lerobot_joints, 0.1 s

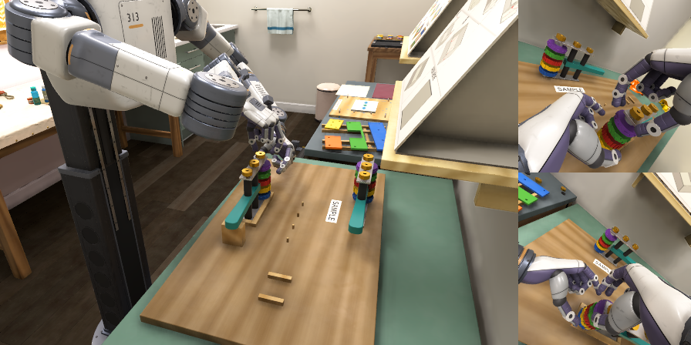R joints 72 -2 -100 113 35 -104 112, 366 116 160, 0 0 -100, 100 3 0, 36, tips 15 21 125, 24 72 125, 6 72 125, -10 40 66, -21 39 59. L joints 3 60 -46 108 148 -23 -34, 374 122 102, -23 -91 -34, -97 24 0, 43, tips 14 -7 124, 15 -87 126, 6 -43 74, -10 -40 66, -22 -39 59. Torso joints 798. Base. Camera 687 -747 567, -32 83 -46, 93 36 -1
{"right_j1.pos": 71.8, "right_j2.pos": -1.7, "right_j3.pos": -100.4, "right_j4.pos": 113.5, "right_j5.pos": 35.3, "right_j6.pos": -103.8, "right_j7.pos": 111.6, "right_grip.pos": 38, "right_thumb_x.pos": 15.3, "right_thumb_y.pos": 21.3, "right_thumb_z.pos": 124.8, "right_index_x.pos": 23.8, "right_index_y.pos": 72.3, "right_index_z.pos": 125.1, "right_middle_x.pos": 6.3, "right_middle_y.pos": 72.5, "right_middle_z.pos": 125.1, "right_ring_x.pos": -10.0, "right_ring_y.pos": 40.1, "right_ring_z.pos": 66.1, "right_little_x.pos": -21.4, "right_little_y.pos": 39.0, "right_little_z.pos": 59.1, "left_j1.pos": 3.1, "left_j2.pos": 59.6, "left_j3.pos": -45.7, "left_j4.pos": 108.0, "left_j5.pos": 148.1, "left_j6.pos": -23.4, "left_j7.pos": -34.4, "left_grip.pos": 45, "left_thumb_x.pos": 14.4, "left_thumb_y.pos": -6.6, "left_thumb_z.pos": 124.4, "left_index_x.pos": 14.6, "left_index_y.pos": -86.7, "left_index_z.pos": 125.7, "left_middle_x.pos": 6.3, "left_middle_y.pos": -43.0, "left_middle_z.pos": 74.1, "left_ring_x.pos": -10.1, "left_ring_y.pos": -40.4, "left_ring_z.pos": 66.1, "left_little_x.pos": -21.6, "left_little_y.pos": -39.4, "left_little_z.pos": 59.4, "t1.pos": 798.4, "forward.pos": 0.0, "left.pos": 0.0, "turn_left.pos": 0.0}

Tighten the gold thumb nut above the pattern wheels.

{"right_j1.pos": 72.1, "right_j2.pos": -0.9, "right_j3.pos": -100.6, "right_j4.pos": 114.4, "right_j5.pos": 35.1, "right_j6.pos": -103.2, "right_j7.pos": 111.0, "right_grip.pos": 37, "right_thumb_x.pos": 15.4, "right_thumb_y.pos": 21.4, "right_thumb_z.pos": 124.8, "right_index_x.pos": 24.2, "right_index_y.pos": 72.3, "right_index_z.pos": 125.7, "right_middle_x.pos": 6.3, "right_middle_y.pos": 72.5, "right_middle_z.pos": 125.1, "right_ring_x.pos": -10.0, "right_ring_y.pos": 40.0, "right_ring_z.pos": 66.2, "right_little_x.pos": -21.4, "right_little_y.pos": 38.9, "right_little_z.pos": 58.7, "left_j1.pos": 3.6, "left_j2.pos": 59.3, "left_j3.pos": -46.4, "left_j4.pos": 108.2, "left_j5.pos": 147.5, "left_j6.pos": -22.7, "left_j7.pos": -33.9, "left_grip.pos": 45, "left_thumb_x.pos": 14.6, "left_thumb_y.pos": -6.3, "left_thumb_z.pos": 124.3, "left_index_x.pos": 14.7, "left_index_y.pos": -86.9, "left_index_z.pos": 125.7, "left_middle_x.pos": 6.3, "left_middle_y.pos": -43.1, "left_middle_z.pos": 74.2, "left_ring_x.pos": -10.1, "left_ring_y.pos": -40.5, "left_ring_z.pos": 65.4, "left_little_x.pos": -21.2, "left_little_y.pos": -39.5, "left_little_z.pos": 58.9, "t1.pos": 798.3, "forward.pos": 0.0, "left.pos": 0.0, "turn_left.pos": 0.0}
